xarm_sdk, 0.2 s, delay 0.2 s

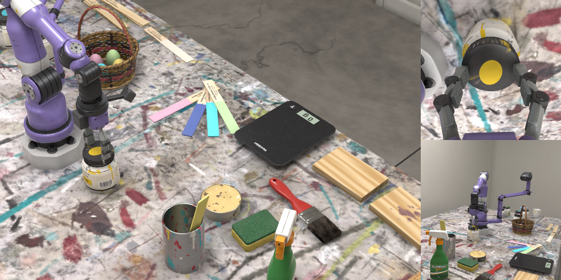R 139 -103 108, 0 0 -100, 67 -74 0, 56. Camera 461 -1284 1173, -4 75 -66, 100 6 0
arm.set_servo_cartesian([138.7, -102.6, 108.3, -179.8, 0.1, 42.0])
arm.set_gripper_position(585)

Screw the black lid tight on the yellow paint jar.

arm.set_servo_cartesian([137.6, -102.5, 99.3, -179.8, 0.0, 21.1])
arm.set_gripper_position(549)
